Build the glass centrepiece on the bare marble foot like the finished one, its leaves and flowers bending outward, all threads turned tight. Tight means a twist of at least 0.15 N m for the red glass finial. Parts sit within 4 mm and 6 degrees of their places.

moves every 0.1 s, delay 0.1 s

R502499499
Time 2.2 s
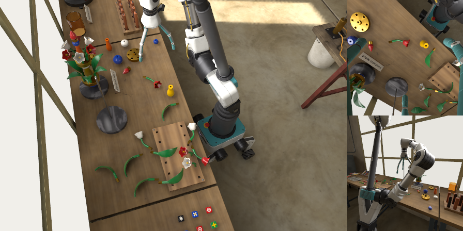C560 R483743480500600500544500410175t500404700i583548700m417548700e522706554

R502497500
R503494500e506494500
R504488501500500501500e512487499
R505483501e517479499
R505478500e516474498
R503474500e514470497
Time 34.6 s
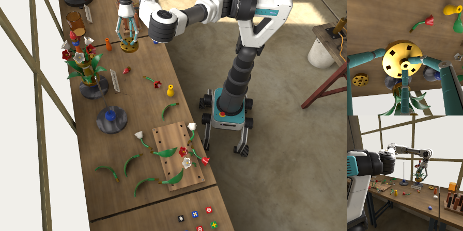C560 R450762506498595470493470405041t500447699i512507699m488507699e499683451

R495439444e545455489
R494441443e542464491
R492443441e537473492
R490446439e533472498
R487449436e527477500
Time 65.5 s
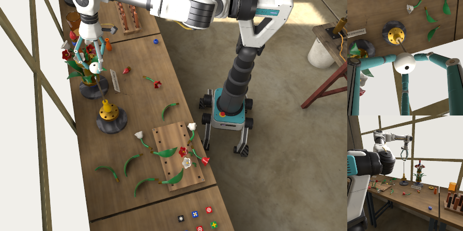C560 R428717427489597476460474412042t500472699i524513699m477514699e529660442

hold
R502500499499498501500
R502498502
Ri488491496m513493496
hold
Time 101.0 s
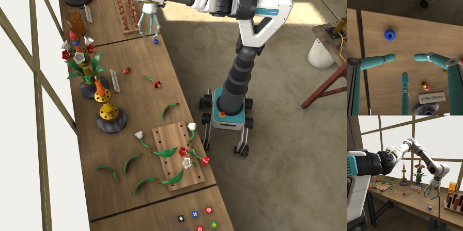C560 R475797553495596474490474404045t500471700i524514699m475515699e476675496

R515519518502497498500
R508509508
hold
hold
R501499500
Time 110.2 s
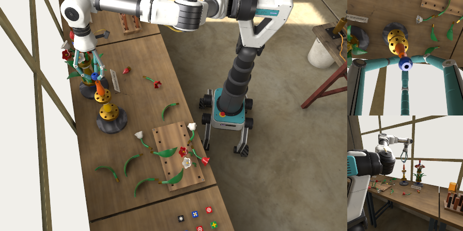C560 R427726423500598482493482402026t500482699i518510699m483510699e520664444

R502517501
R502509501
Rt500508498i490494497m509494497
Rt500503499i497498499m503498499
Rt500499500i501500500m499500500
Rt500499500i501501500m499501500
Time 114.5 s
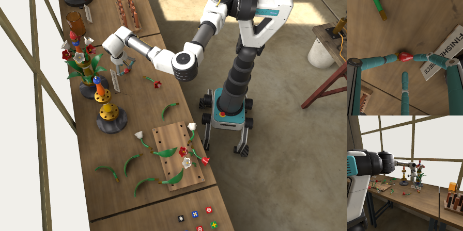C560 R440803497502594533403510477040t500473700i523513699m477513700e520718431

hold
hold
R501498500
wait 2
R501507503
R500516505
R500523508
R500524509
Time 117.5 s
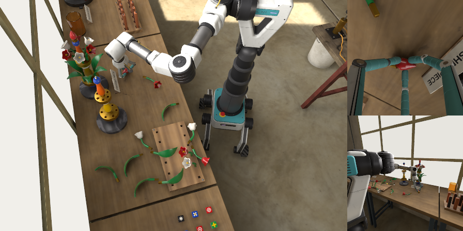C560 R439815501501594533403509477021t500483698i513506698m483510699e518725433

Ri488496496
hold
R501497500
R502488500
R502477499
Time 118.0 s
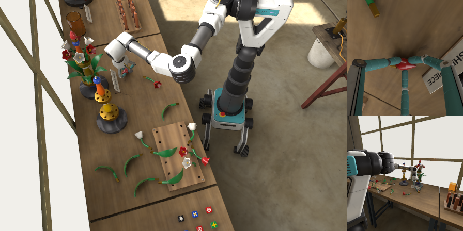C560 R439815501501594533403509477021t500484698i513507698m482510699e518725433

R503463495
R503453489t500508498i488497497
R504443479497499500500t500510497i486496495m519489493
R506436472494498500500t500511497i483494495m521487492
R506431466489495501500t500513496i482493493m523486490e511449495
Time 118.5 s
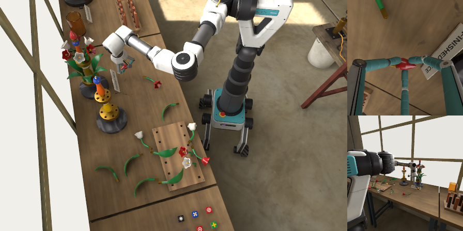C560 R439803498501594533403509477021t500484698i513507698m482509699e520717431

R506430464485494501500t500511497i486491494m517491494e507444500
R504431463482493501500t500509497i489492495m512495496e506441504
R503434464481492502500t500493504i506503504m494506505e504443508
R502453474486494501500t500497503i504502504m497504504
R502475487492497501500t500498503i503501504m499503504
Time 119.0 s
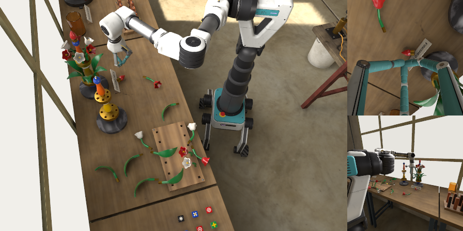C560 R441772480497599512406501467000t500492697i504503696m494501696e526693430

Rt500503501i499499501m502499501
R500499500499500500500t500504500i496498500m504498500
Rt500505500i495497500m505497500
Rt500505500
Rt500501500i498499499m502499499
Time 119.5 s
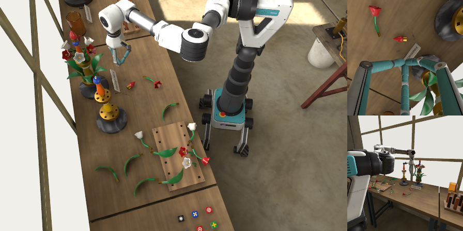C560 R441766476496600504407498465000t500493699i505503700m494503700e527687431

Rt500506498i492495497m508496497
hold
hold
hold
hold
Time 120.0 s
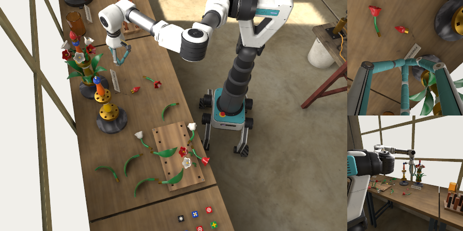C560 R441766476496600504407498465000t500494700i504503700m495503700e527687431

hold
hold
hold
hold
R506505500498489500500
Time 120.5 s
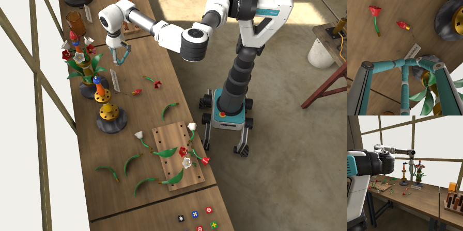C560 R441766476496600504407498465000t500494700i504503700m495503700e527687431

R511513499496477501500t500502499i496498498m504498498
R515518499494467501500t500491500i507504499m493504499
R516520498494463502500t500482500i517509499m484509499
R516520499494461503500t500481500i518510500m483510500
R516520499494461504500
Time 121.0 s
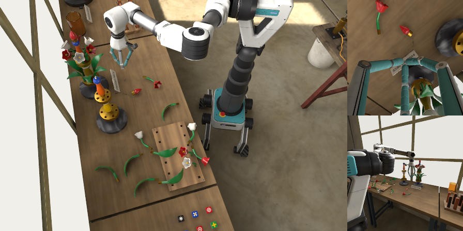C560 R445772475495600497422495437013t500486700i510506699m489506699e528685431

R516521499494461505500i505503500
R517522499494461506500
R517523500494461507500
R517524501495461507500
R517526502495462508500
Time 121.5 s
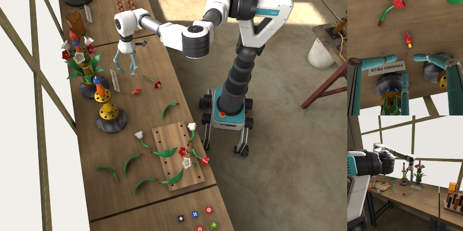C560 R450781473493599486464485408040t500474700i523513700m477513700e528684431

R517528502495462509500
R517531501495462510500
R516532500495463511500
R514534499495466511500
R510533498496471510500
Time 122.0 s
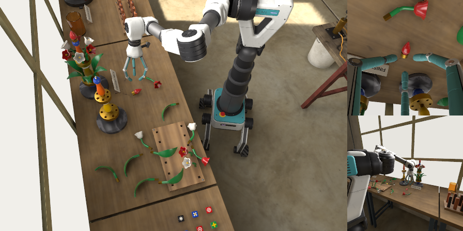C560 R457794473492596474526477406040t500474700i523513700m477513700e525690431

R506523498498480507500
R503511499499490504500
hold
R502499501
hold
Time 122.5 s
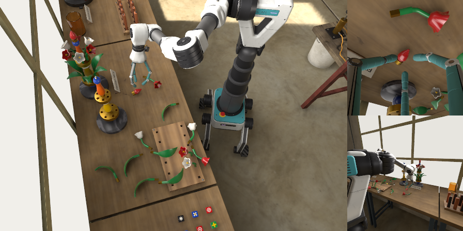C560 R460803471491594468553477418040t500474700i523513700m477513700e522697431

R502500500499501501500
R505506499496505508500
R507514498494509515500
R506521496493510517500
R503525494495509514500
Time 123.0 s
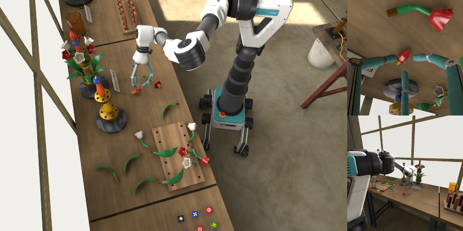C560 R460806470479591464550478416040t500474700i523513700m477513700e524699430

R498525493496506508500
R496522493498503504500t500503500i497499500m503499500
R496514495t500505500i495498500m505498500
Rt500505500
Rt500505500i496497500m504497500
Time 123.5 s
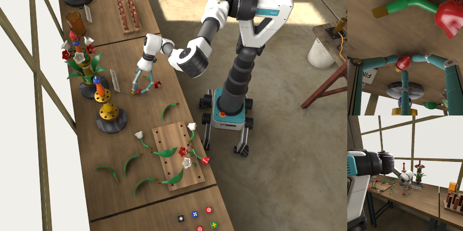C560 R458815467468587462546479414033t500477700i520512700m481512700e527708428

Rt500505500i496497500m504497500
Rt500505500i496497500m504497500
Rt500503499i496498499m504497499
Rt500509496i489493495m512493495
Rt500515494i481489492m519488492
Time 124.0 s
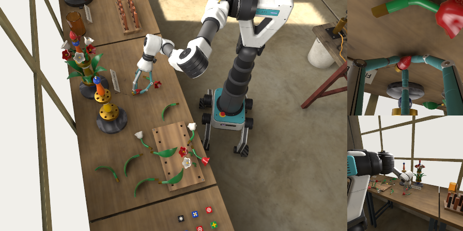C560 R458815467468587462546479414026t500480700i517510700m483510700e527708428

Rt500517494i480488492m520487491
hold
Rt500514496i485489494m515489494
Rt500511497i488491496m511491496
hold
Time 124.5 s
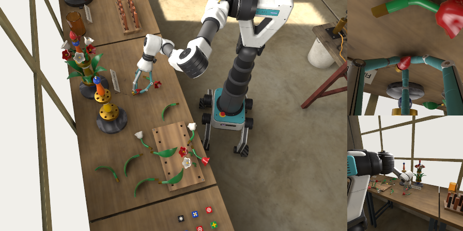C560 R458815467468587462546479414023t500482699i515510699m486509699e527708428

hold
R501487501i488491495
R500475501499501499500e498479502
R494459500495506497500e492461506
R488449499490511494500
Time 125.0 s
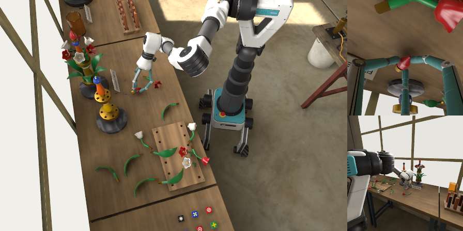C560 R458811467469587462545479413023t500481699i515509699m485509699e527706428

R476440497486516490500t500513496i486490494m513489494
R468435494483519488500t500515495i484488493m515488493
R461431491482521486500t500517495i482487493m518487493
R460430489481522484500
R459430487481523483500m517487493
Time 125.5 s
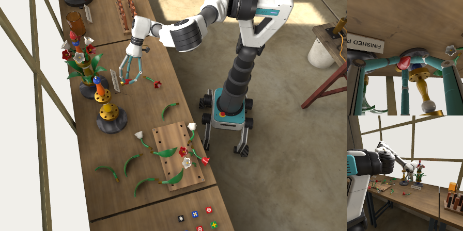C560 R448788464471583453522458412023t500481699i515509699m485509699e520681436

R460430486481523482500t500516495
R462430484481524480500
R464429481480525478500
R467429478480525476500
R470431476480526475500
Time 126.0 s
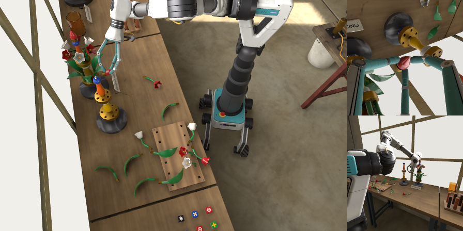C560 R429755455475575439473434430022t500481699i515509699m485508699e515660450

R476434474481526473500
R481437472481526472500i484487493
R488442470481525471500
R493447470482525471500
R500454469483525470500
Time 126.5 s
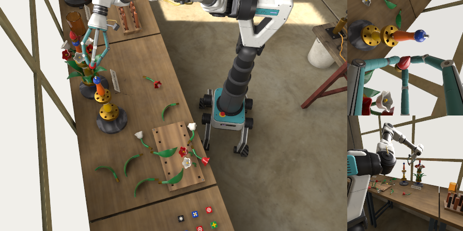C560 R420728443479566428426441467022t500481699i515509699m485508699e516648461

R507460468484525469500
R514469468485524469500
R519478471486524469500
R520491476487522471500
R519500482488519474500
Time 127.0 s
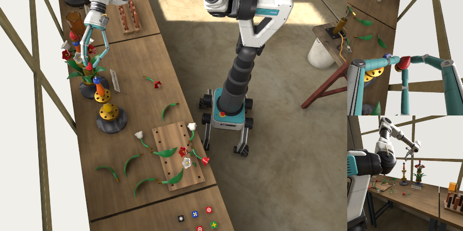C560 R423714429480559422403478508022t500481699i515509699m485508699e523642463

R513504490492512483500
R507502497496506491500i484486493m516486493
R503500500
hold
hold
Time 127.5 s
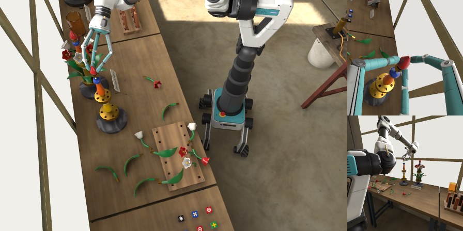C560 R427715425480556420403499523022t500481699i515508699m485508699e527640462

R501500501502500500500
R500503501503500500500
R500505501
R501506501
R502506501
R502506502
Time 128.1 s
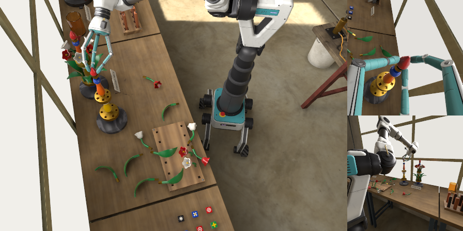C560 R427717425480558421403498523022t500481699i515508699m485508699e526641461

R502504502
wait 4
Ri485485493
R503499501
hold
hold
Rt500513496i489489495m512489495
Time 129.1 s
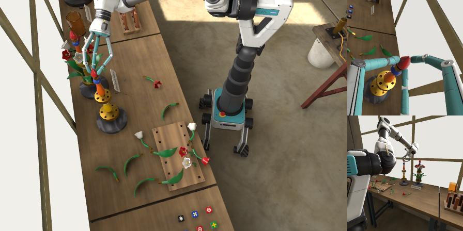C560 R427720425480558421403498523023t500481699i515509699m485508699e526642461

Rt500504499i496496499m504496499
Rt500499500i501500500m499500500
Rt500499500i501500500m499500500
Rt500498500i501500500m498500500
Rt500498500i501500500m497500500
Rt500494500i505502500m493503500
Ri507504500m491504500
Rm494504500
Ri503502500m498502500
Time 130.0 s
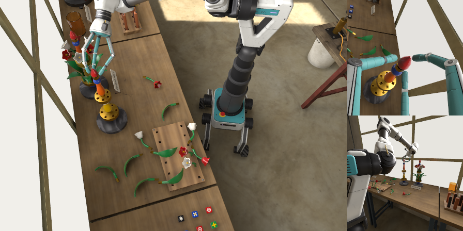C560 R427720425480558421403498523040t500474699i523513699m477513699e526642461

hold
Ri499500500
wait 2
R503492510
R506484519
R507476524
R508469522
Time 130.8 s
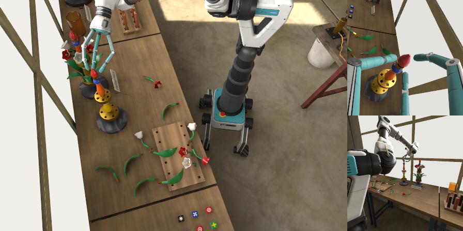C560 R428717428480558421403498523042t500473699i523514699m476514699e526641462

R505460515
R503451507
R502448503
R502453501
R502468501
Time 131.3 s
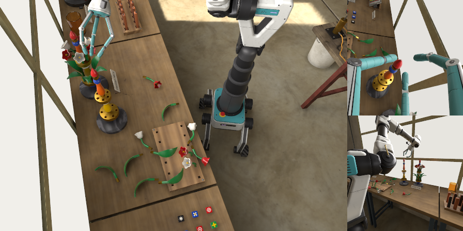C560 R429699433480558421403498523042t500473699i523514699m476514699e531635466

hold
hold
R501498501
hold
hold
B503502500
